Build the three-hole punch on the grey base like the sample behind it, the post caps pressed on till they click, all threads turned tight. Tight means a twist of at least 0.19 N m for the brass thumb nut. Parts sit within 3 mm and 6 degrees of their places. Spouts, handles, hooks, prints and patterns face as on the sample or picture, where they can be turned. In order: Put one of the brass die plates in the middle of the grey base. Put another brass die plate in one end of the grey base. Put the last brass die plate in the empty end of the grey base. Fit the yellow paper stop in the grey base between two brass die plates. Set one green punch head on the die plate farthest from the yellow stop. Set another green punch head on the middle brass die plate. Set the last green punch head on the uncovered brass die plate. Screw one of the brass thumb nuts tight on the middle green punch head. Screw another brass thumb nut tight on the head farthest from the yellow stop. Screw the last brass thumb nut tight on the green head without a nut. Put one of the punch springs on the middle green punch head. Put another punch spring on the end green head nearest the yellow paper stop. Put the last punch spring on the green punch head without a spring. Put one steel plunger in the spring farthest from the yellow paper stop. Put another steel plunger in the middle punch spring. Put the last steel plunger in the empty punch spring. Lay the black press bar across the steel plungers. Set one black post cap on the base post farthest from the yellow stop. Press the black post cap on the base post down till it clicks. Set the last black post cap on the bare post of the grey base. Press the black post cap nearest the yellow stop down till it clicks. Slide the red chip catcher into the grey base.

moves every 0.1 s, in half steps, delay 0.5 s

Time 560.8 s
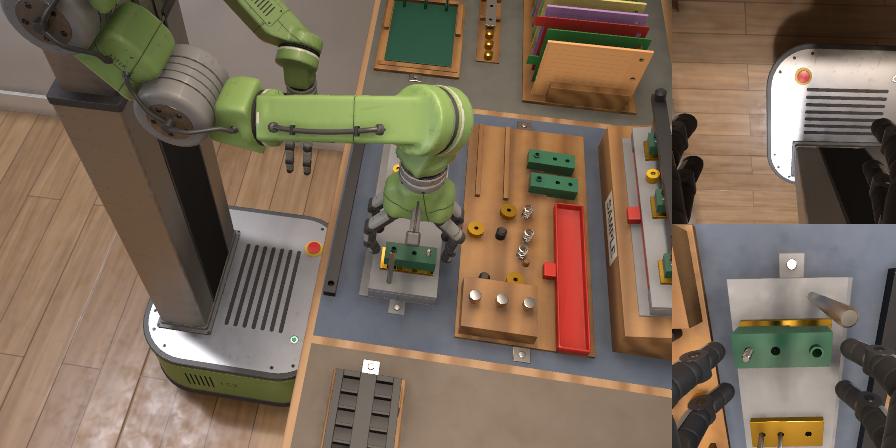C556 R527701382500600500401500516085t518449646i518551647m482550647r482451647e452647400 L482772490500600500483500401126t518574647i518426647m482426647r482574647e436654518

R582496563
R582498563502502498500
R582502563
R582504563
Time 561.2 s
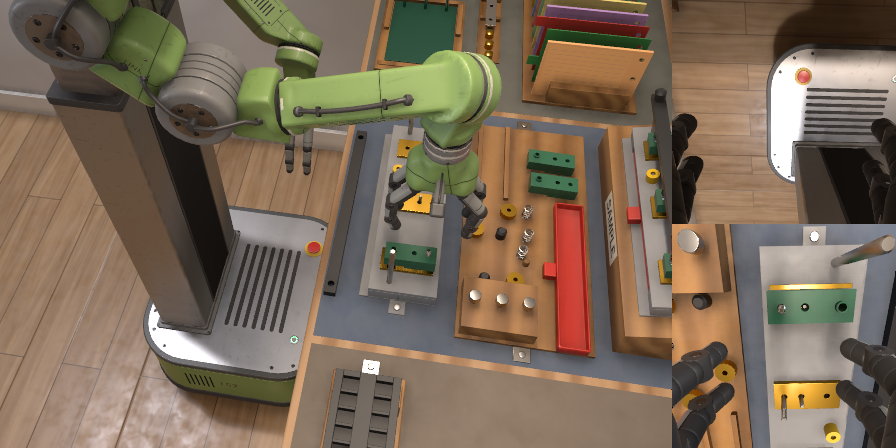C556 R538695390500600499401500516085t518450646i518551647m482550647r482451647e462645398 L482772490500600500483500401126t518574647i518426647m482426647r482574647e436654518

R582508563500502498500
R582510563e543498514 Le508492495
R582512563502502498500e581482527
R584516563502502500500
